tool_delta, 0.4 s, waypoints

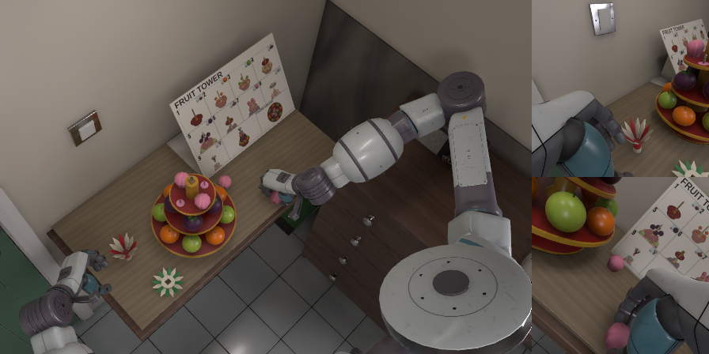R 168 1531 760, 8 99 9, -79 1 62, 36, tips 21 28 153, 30 84 155, 5 85 154. L -300 1403 445, 40 91 15, 34 0 -94, 43, tips 22 -27 153, 30 -90 154, 6 -90 154. Base. Camera 1577, 8 88 47, 100 -9 0

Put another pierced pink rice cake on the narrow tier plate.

R499500491500500500483t501512497i500496499m501497499 L500500500500500500501t500500500 B500500500
